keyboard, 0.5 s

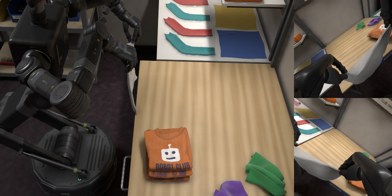R -83 931 1046, 1 99 11, 100 -1 4, 0, tips 15 46 124, 22 53 126, 4 50 125, -13 47 122, -28 49 109. L -74 980 1277, -1 98 -17, -97 4 25, 1, tips 15 -38 125, 21 -53 126, 10 -56 127, -13 -47 122, -28 -49 109. Base. Camera 2009, 0 74 68, 100 0 0

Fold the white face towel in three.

R> d10 f51 s1 j1 L> d9 f51 s1 j1 x1
